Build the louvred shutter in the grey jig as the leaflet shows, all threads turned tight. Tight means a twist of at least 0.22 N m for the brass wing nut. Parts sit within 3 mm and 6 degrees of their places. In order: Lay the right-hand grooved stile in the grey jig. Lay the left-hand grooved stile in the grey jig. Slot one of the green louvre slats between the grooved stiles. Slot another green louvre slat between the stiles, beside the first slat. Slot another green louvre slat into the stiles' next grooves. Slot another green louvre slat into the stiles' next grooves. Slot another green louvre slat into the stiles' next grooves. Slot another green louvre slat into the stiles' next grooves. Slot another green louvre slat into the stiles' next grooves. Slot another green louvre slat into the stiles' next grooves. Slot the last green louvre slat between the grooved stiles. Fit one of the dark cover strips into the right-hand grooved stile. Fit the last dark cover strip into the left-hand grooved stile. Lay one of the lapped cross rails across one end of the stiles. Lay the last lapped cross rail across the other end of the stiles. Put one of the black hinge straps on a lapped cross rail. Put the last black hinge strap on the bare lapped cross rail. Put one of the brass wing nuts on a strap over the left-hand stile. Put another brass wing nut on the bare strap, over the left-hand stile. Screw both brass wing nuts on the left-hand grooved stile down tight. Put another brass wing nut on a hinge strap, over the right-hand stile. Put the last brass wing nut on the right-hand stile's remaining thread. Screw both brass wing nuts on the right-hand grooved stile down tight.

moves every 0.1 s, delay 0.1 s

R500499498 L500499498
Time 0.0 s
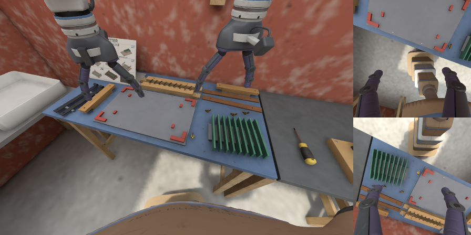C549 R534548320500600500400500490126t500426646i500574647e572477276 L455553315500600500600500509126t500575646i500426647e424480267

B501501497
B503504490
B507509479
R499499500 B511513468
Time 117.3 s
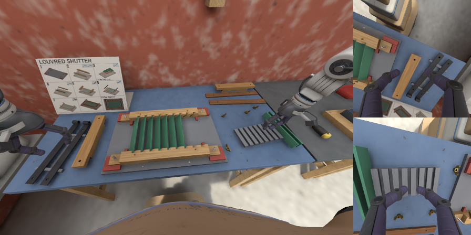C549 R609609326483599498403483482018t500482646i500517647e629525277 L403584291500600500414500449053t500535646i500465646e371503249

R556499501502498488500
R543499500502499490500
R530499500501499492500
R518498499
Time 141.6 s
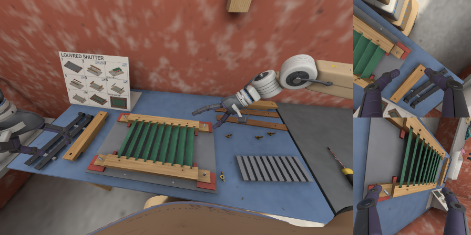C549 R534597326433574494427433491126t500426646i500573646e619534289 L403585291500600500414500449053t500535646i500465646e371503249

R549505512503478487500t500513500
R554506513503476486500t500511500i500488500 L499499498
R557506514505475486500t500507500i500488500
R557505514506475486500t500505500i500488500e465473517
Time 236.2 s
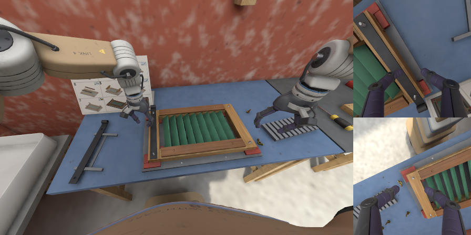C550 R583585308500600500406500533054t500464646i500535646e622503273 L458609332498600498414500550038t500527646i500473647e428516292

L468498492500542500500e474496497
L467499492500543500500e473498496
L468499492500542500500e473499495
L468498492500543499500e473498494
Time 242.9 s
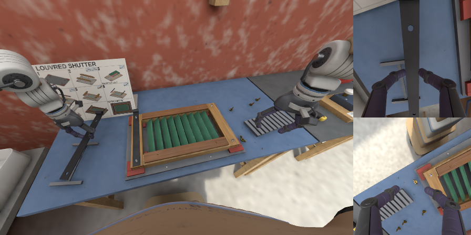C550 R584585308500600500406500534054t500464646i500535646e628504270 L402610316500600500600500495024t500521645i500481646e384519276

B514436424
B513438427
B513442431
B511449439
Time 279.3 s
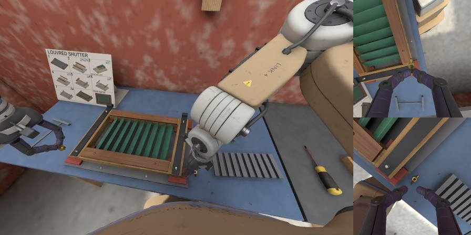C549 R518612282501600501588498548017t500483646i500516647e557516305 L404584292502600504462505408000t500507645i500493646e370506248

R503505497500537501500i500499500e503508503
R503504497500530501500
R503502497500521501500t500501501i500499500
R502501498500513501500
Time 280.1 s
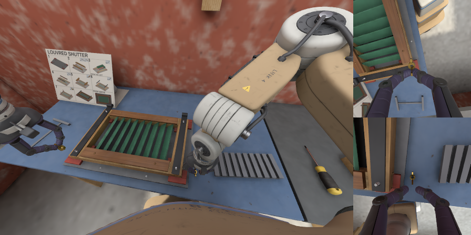C549 R519615280500600500600500493014t500485646i500515647e558519306 L404584292502600504462505407000t500507645i500493646e370505248

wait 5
R501501499
R502511499500498500500
R503521499500497500500
R502523499500497500500
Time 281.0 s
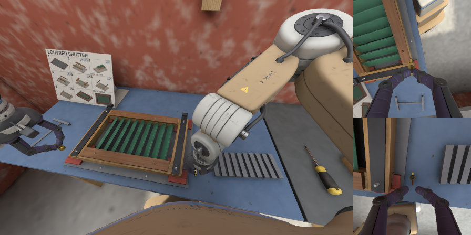C549 R519617280500600500600500494013t500485646i500515647e558521306 L404584292502600504462505407000t500507645i500493646e370505248

R501520499t500506500i500494500
R501513499
R501507499t500506500
R501502499t500506500i500494500
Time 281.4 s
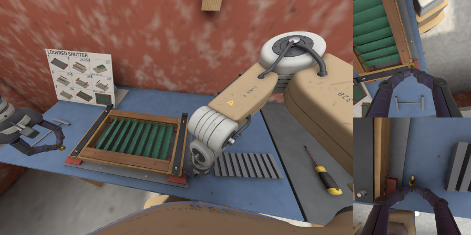C549 R520625280501600500600499497004t500490646i500511647e556529307 L404584292502600504462505407000t500507645i500493646e370505248

R501500499i500494500
Rt500509496i500486494
Rt500516490i500474484
Rt500523485i500465475
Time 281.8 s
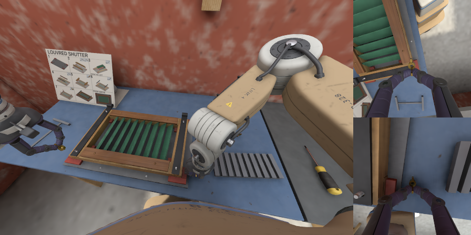C549 R520626280500600500600500497000t500492647i500509648e556529307 L404584292502600504462505407000t500507645i500493646e370505248

Ri500467477
R501496499t500524486i500466477 L500500499500498500500
R501485499t500523487 L493510503500488500500
R501472499 L486522509500477501500
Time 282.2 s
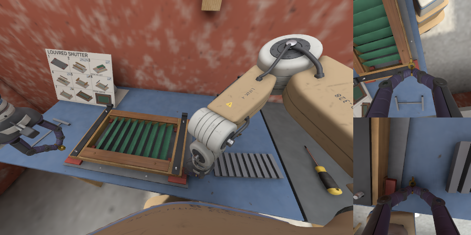C549 R520626280500600500600500497000t500493645i500507646e556529307 L404585292502600504463505407000t500507645i500493646e370506248

R501463499 L480531513500469501500
R500461500500498500500 L478534514501465501500
R497469501500487499500 L478535514501464500500e498517510
R493481502500475499500 L479533513501465500500
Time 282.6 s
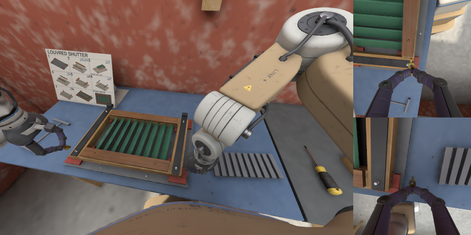C549 R519611281500600500600500499000t500493645i500507646e559516305 L395598298500600504508504400000t500507645i500493646e368514253

R490490503500465499500e492489495 L484526510501474501500
R488496503500459499500e488493495 L491518505501485501500
R488499504500457499500 L498509502e499510504
R488500503501457499500 L501504499501498500500e498511502
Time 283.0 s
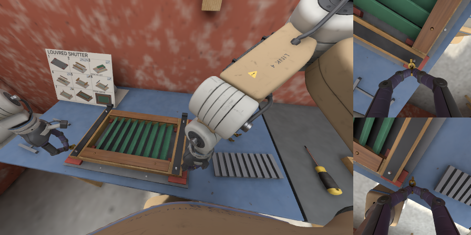C549 R515607282502600501588498548000t500493645i500507646e555512303 L389609302498600504539504408000t500507645i500493646e368518255

R488499504501457499500 L501500499
R487499504501456500500
R488499504501456500500
R488499504502457500500
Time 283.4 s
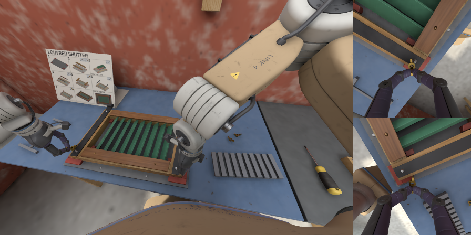C549 R509608284502600503544497590000t500493645i500507646e550511301 L389610302498600505540505408000t500507645i500493646e367520255

R488499504502456500500
R489499504501459501500
R492501502501469501500
R496503501501482501500
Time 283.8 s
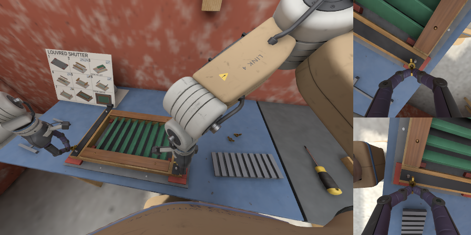C549 R504608287499600505486495599000t500493645i500507646e547510300 L389610302498600505540505408000t500507645i500493646e367520255

R499504500500492500500
R500503499
R501501499
Lt500480489i500534476
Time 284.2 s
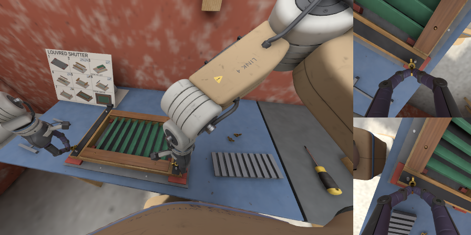C549 R503610287499600505475495597000t500493645i500507646e546511300 L389610302498600505540505408000t500507645i500493646e367520255

hold
hold
hold
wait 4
R501500497500492500500 L503499497502494496500
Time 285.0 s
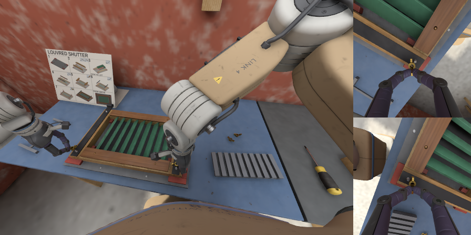C549 R503610287499600505475495597000t500493645i500507646e547511300 L389610302498600505540505408000t500507645i500493646e367520255

R500500496500485500500 L504500494504488492500
R499500495500481500500 L504500492506485489500
R500501495500482500500 L504501493506486490500
R501503496500488500500 L504502496504491494500
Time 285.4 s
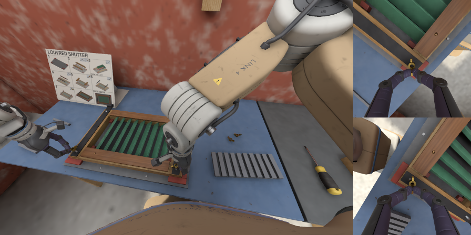C549 R503610286498600505453495588000t500493645i500507646e546511300 L391610300510599513556505418000t500507645i500493646e362525246

R501504498 L502503498502496498500e498509496
R502504500 L502503499
R501503499500504500500 L501502499500504500500
R501501496500525500500 L499500502500525500500
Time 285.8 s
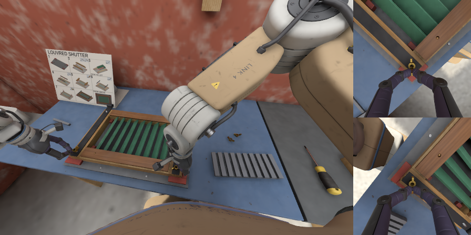C549 R503612285498600504452495587000t500493645i500507646e545513300 L391612300512598514558505419000t500507645i500493646e361528244

R502500494500548500500e494504499 L498499505500548500500
R501500493500560500500 L498499507500560500500
R499500493500564500500 L500499507500563500500
R498500493500564500500 L502499508501563500500e518486533
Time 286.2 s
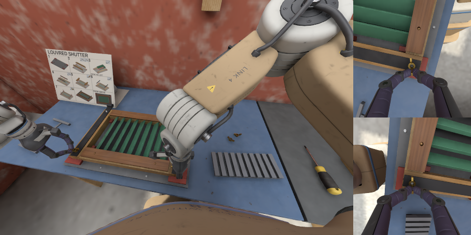C549 R503612284501600505512495599000t500493645i500507646e543514300 L391612302518598504498505400000t500507645i500493646e363526249

R497500494501565501500 L503499508501564500500e520490535
R496500495501563501500 L505499507501563500500
R495500496500565500500e494506499 L507499506500564500500
R494500498500564500500e495501498 L508499504500563500500
